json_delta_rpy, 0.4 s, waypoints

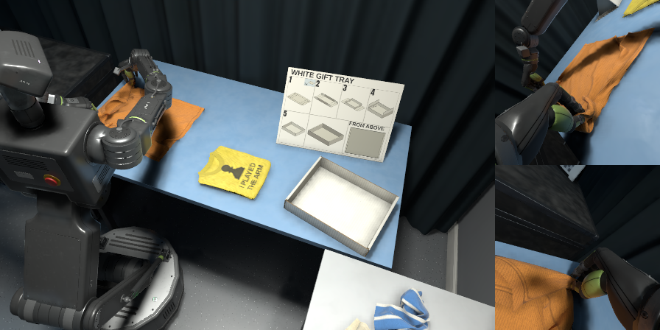R 647 89 847, 7 10 -99, 54 83 13, 1, tips 14 36 125, 22 52 126, 1 53 127, -13 47 122, -27 49 110. L 374 133 849, 13 -12 -98, -70 70 -17, 0, tips 14 -38 125, 21 -52 126, 4 -53 126, -13 -48 122, -27 -49 109. Base. Camera -549 -674 1892, 62 11 -78, 20 -98 1

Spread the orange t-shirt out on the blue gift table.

{"right": {"position": {"x": 2.2, "y": 8.3, "z": -11.7}, "rotation": {"roll": -0.7, "pitch": 0.1, "yaw": 0.1}, "grip": 0.00, "thumb": {"thumb_x": 6.6, "thumb_y": 37.7, "thumb_z": -19.8}, "index": {"index_x": -2.3, "index_y": -21.1, "index_z": -10.3}, "middle": {"middle_x": 3.7, "middle_y": -13.6, "middle_z": -7.1}, "ring": {"ring_x": 0.0, "ring_y": 0.7, "ring_z": -0.1}, "little": {"little_x": 0.0, "little_y": 0.4, "little_z": 0.0}}, "left": {"position": {"x": 0.9, "y": 8.2, "z": -11.3}, "rotation": {"roll": 0.1, "pitch": -0.4, "yaw": 0.5}, "thumb": {"thumb_x": 6.1, "thumb_y": -37.3, "thumb_z": -19.5}, "index": {"index_x": -2.5, "index_y": 22.9, "index_z": -11.0}, "middle": {"middle_x": 0.9, "middle_y": 12.4, "middle_z": -6.4}, "ring": {"ring_x": 0.3, "ring_y": 0.5, "ring_z": -0.7}, "little": {"little_x": -0.1, "little_y": 0.1, "little_z": 0.0}}, "base": {"forward": 0.0, "left": 0.2, "turn_left": 0.0}}
